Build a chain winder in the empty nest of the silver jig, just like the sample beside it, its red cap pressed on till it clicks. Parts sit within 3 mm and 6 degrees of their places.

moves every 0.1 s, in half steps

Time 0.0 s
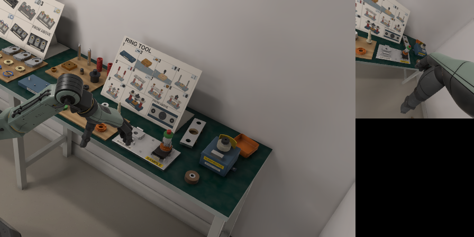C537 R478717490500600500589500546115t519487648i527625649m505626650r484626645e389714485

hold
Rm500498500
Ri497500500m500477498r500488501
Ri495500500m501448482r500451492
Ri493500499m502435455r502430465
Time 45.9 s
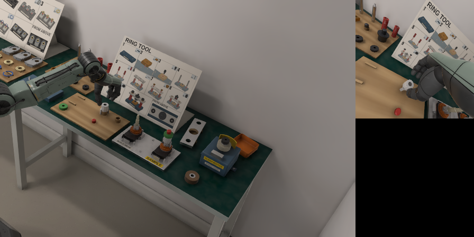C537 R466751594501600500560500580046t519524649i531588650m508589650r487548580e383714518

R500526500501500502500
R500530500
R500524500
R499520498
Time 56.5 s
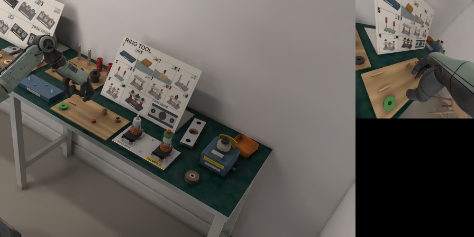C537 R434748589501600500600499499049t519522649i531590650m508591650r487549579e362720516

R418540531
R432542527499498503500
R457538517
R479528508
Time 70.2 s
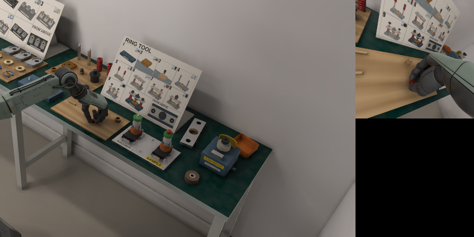C537 R457767577500600500592500539007t519541649i531568650m508566649r487548576e365721508

Rr500500497
Rr500500497
R502500499
R503482498r500501497
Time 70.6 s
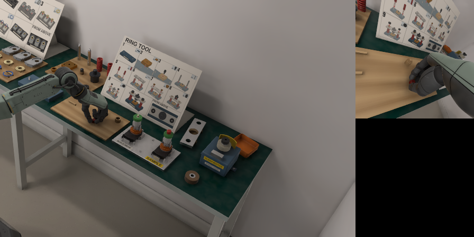C537 R457767577500600500592500539007t519541649i531568650m508566649r487548572e365721508

R510460497
R532438490r500501497
R554426486
R573426481500500500500
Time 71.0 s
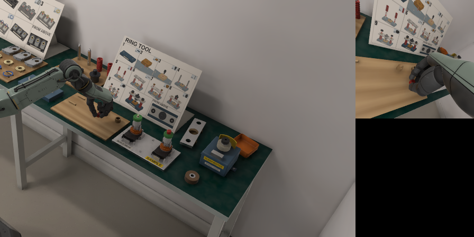C537 R464754575500600500592500539007t519541649i531568650m508566649r487550569e371719510

R584434477i497488496r500502499
R591440473
R593444472501500497500
R595450471
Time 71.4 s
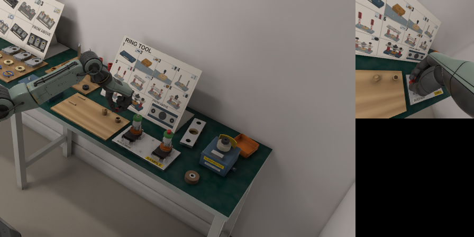C537 R483741570500600500592499539007t519541649i531568650m508566649r487551568e386713514

R593456472
R582470476
R564488482
R538506489
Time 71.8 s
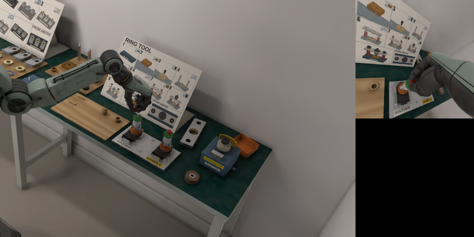C537 R501735565500600500592499539007t519541649i531568650m508566649r487552568e400705516

R514518496
R502516499
hold
hold
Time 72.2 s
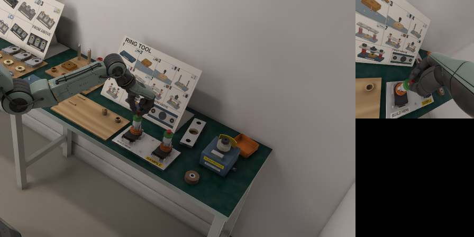C537 R503737564501600500592499539007t519541649i531568650m508566649r487552568e401705516

hold
R498502501
R498506501
R498508501
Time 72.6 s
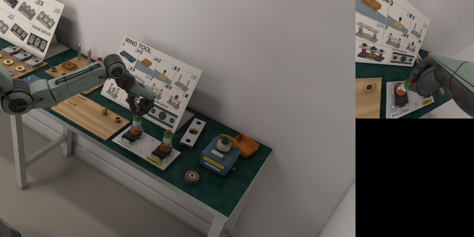C537 R503738564501600500592499539007t519541649i531568650m508566649r487552568e401705516

R497508499
R497508499
R500506500
R500508500500500500500
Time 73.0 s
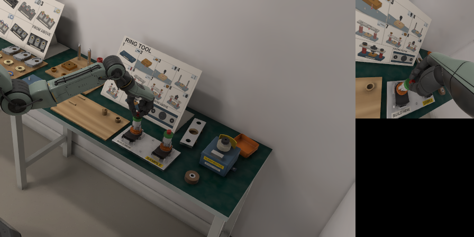C537 R503739564501600500592499539007t519541649i531568650m508566649r487552568e400706515

R500510500t501520494i498487495m500492497r500500499
Rt500510497i499493497m500496498
R500502500t501500500i499500500m500499500r500500501
Rt501500500i499501500m500501500r500500501
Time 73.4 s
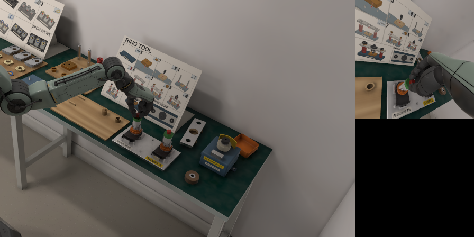C537 R503740564502600501592498539009t519539649i531569650m508566650r487551568e400706515

Rt501500500i499501501
Rt500500499i500501500m500501500
Ri500501500m500501500
Rt500496499i500505499m500506499
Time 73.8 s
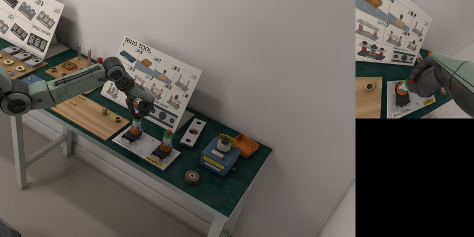C537 R503740564501600501592498539012t519538648i531571651m508568650r487552568e400706515

Ri500506499m500508500r500498505
Rt500497500m500508500r500497508
Rt500500501i500501500m500503501r500497508
Rt500502500r500499506
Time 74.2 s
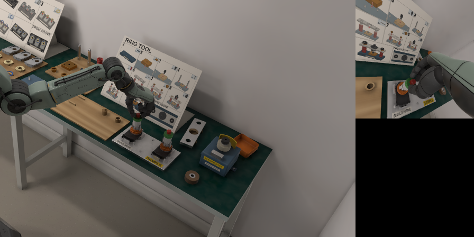C537 R503741564501600501592499539021t519535649i530576650m508576650r487548576e400706515

Rt500502500r500500504
hold
hold
R500490500t500496500i500504500m500504500
R500482500t500495500i500506500m500506500
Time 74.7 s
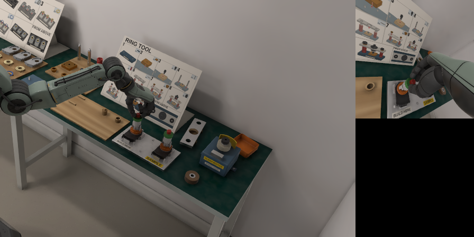C537 R503740564501600501592498539020t519536648i530576650m508576650r487548579e400706515

R500478500t500495500
R501480502
R515486505
R529492508
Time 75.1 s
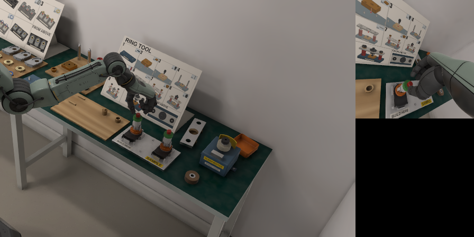C537 R504736565502600501592498539030t519532648i530581650m508581650r487548579e402705516

R531498509
R527504509
R515506505
R505508501
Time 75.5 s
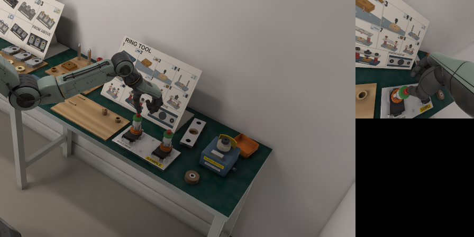C537 R510736566501600500592499539030t519532648i530581650m508581650r487548579e406701518

R500510500
R499512498
R499516498
R500520500
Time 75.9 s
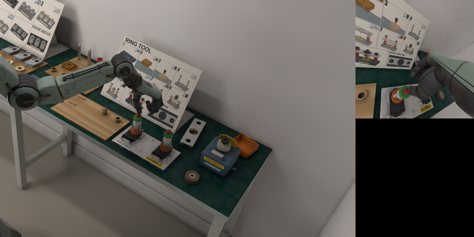C537 R510737566502600501592498539029t519532648i530581650m508581650r487548579e406701518

R500520500t500499501
hold
Rt501498501
hold
R498516501t501496501i500501500m500502500
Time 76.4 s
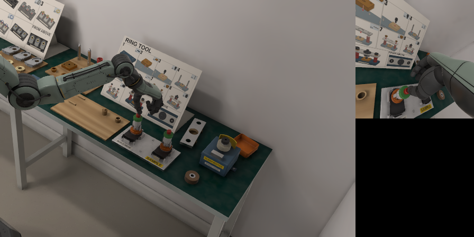C537 R510737566501600501592499539030t519532648i530581650m508581650r487548579e407701518

R497498499t501492501i500505500m500505500
R499476498t501487501i500508500m500508500
R497442490t500485500i500511500m500510500
R490418480t499490499i500510500m500510500
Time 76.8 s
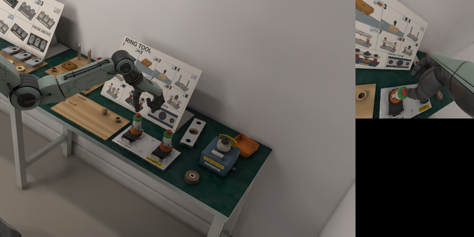C537 R510731566501600500592499539049t520521649i530589650m508589650r487548579e407701518

R480422463t499496499
R473436448
R468454435
R466468432
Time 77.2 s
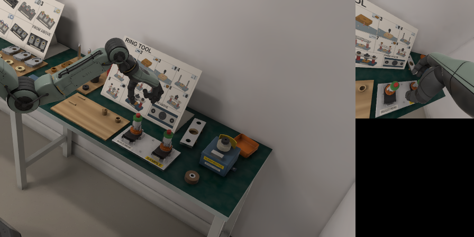C537 R504717555502600501592497539060t519517648i530595650m508595650r487548579e406702514

R470482443
R478490460
R489498478
R497500495
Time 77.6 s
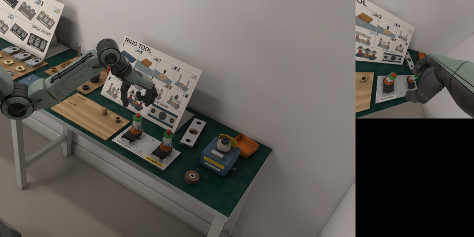C537 R499714546502600501592498539060t519517648i530595650m508595650r487548579e404705509

R500500500
hold
hold
hold
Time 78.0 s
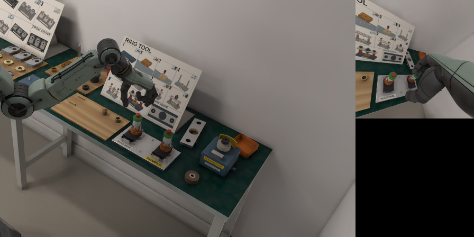C537 R499714546502600501592498539060t519517648i530595650m508595650r487548579e404705509

hold
hold
hold
hold
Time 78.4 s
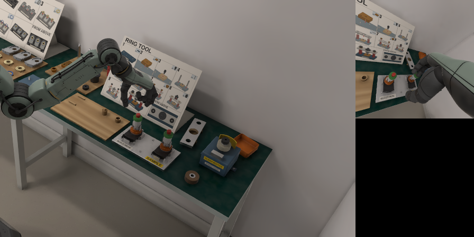C537 R499714546501600501592498539060t519517648i530595650m508595650r487548579e404705509

hold
hold
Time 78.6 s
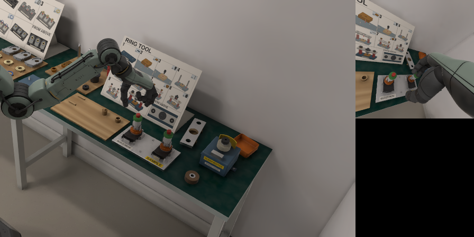C537 R499714546501600501592498539060t519517648i530595650m508595650r487548579e404705509

hold
hold
hold
hold
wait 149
done
